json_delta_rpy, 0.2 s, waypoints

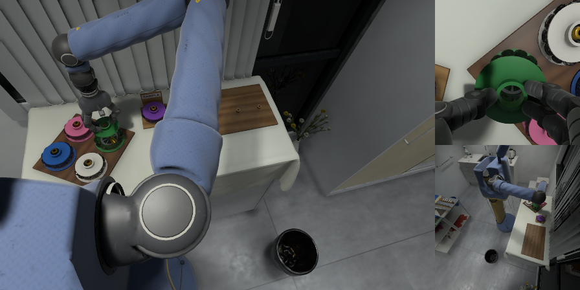R 614 37 1038, -1 2 -100, -38 93 3, 34, tips 0 -25 175, 15 31 177, -15 31 177. Base. Camera -48 -267 1908, 50 -14 -86, -16 -99 7

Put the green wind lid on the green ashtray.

{"arm": {"position": {"x": -3.3, "y": 8.3, "z": 0.0}, "rotation": {"roll": 0.5, "pitch": -0.2, "yaw": 0.1}, "grip": 0.13, "thumb": {"thumb_x": 0.0, "thumb_y": 6.4, "thumb_z": -2.0}, "index": {"index_x": 0.0, "index_y": -7.1, "index_z": -1.7}, "middle": {"middle_x": 0.0, "middle_y": -4.6, "middle_z": -0.8}}, "base": {"forward": 0.0, "left": 0.1, "turn_left": 0.0}}
